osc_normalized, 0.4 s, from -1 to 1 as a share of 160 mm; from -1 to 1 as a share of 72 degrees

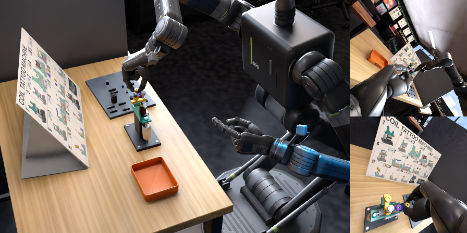R 541 -25 1018, 0 0 -100, 75 -66 0, 1, tips 14 36 124, 16 58 125, 6 44 67, -10 41 59, -21 40 53. L 335 199 997, 0 -99 14, -100 0 -2, 0, tips 33 -78 95, 29 -110 121, 6 -40 64, -10 -38 59, -22 -38 54. Base. Camera 916 1040 1798, -34 -71 -62, -90 43 0

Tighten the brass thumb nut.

[-0.002, -0.001, -0.006, 0.002, -0.001, 0.041, 0.95, -0.013, -0.088, 0.026, -0.012, 0.087, 0.029, 0.001, 0.001, 0.010, 0.001, -0.009, 0.010, -0.003, 0.000, 0.008, 0.002, 0.001, -0.001, 0.000, 0.000, 0.000, 1.00, 0.000, 0.000, 0.000, 0.000, 0.000, 0.000, 0.000, 0.000, 0.000, 0.000, 0.000, 0.000, 0.000, 0.000, 0.000, 0.000, 0.000, 0.000]
